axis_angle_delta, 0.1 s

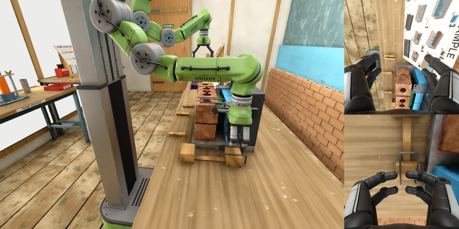R 491 -250 833, -1 1 -100, 0 100 1, 14, tips 18 -15 130, 18 15 131, -18 15 131, -18 -15 131. L 372 442 1050, 0 0 -100, 100 3 0, 98, tips 18 57 146, 18 -57 146, -18 -56 147, -18 57 146. Base. Camera 366 -772 1167, -16 90 -40, 99 16 -3

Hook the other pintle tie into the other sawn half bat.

right position: -0.1 0.1 -1.6; rotation: -0.14 -0.99 0.06 0.5; thumb: 0.0 0.0 0.0; index: 0.0 0.0 0.0; middle: 0.0 0.0 0.0; ring: 0.0 0.0 0.0
left position: 0.0 0.0 0.0; rotation: -0.93 -0.21 0.29 0.1; gripper: 9.8; thumb: 0.0 0.0 0.0; index: 0.0 0.0 0.0; middle: 0.0 0.0 0.0; ring: 0.0 0.0 0.0
base: 0.0 0.0 0.0
